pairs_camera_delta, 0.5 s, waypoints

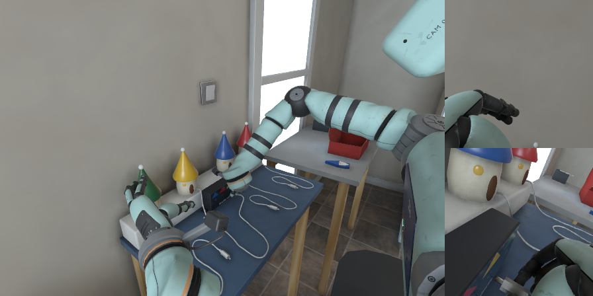R 51 178 871, -28 75 60, 65 -31 69, 2, tips 15 27 91, 16 47 92, 6 37 56. L -103 82 415, 13 -17 98, 90 43 -5, 81, tips 13 10 103, 18 -89 104, 3 -89 105. Base. Camera 533, -3 -92 -39

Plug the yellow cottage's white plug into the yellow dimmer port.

R: position x=-7 y=-3 z=+6 rotation rx=-0.2 ry=+0.3 rz=-0.1 grip=-2 thumb thumb_x=+0 thumb_y=+3 thumb_z=-1 index index_x=+1 index_y=-3 index_z=-1 middle middle_x=+0 middle_y=+1 middle_z=+0 | L: position x=+0 y=+0 z=+0 rotation rx=+0.1 ry=+0.0 rz=+0.0 | base forward=+0 left=+0 turn_left=+0.0
